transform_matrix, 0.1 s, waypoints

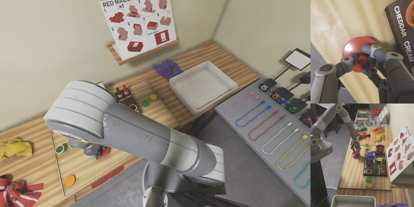R 154 525 77, 0 11 -99, 100 7 0, 20, tips 0 -21 175, 30 5 176, 0 22 179, -30 6 176. Base. Camera 7 160 923, 51 2 -86, 4 -100 0
matrix: -0.072 0.997 -0.004 0.154 0.992 0.072 0.108 0.525 0.108 0.004 -0.994 0.077; gripper: 0.020; thumb: 0.000 -0.021 0.175; index: 0.030 0.005 0.176; middle: 0.000 0.022 0.179; ring: -0.030 0.006 0.176
base: 0.000 0.000 0.000

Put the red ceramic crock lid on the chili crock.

matrix: -0.071 0.997 -0.005 0.198 0.992 0.071 0.107 0.558 0.107 0.003 -0.994 0.142; gripper: 0.005; thumb: 0.000 -0.015 0.173; middle: 0.000 0.012 0.176; ring: -0.030 0.005 0.176
base: 0.000 0.000 -0.001
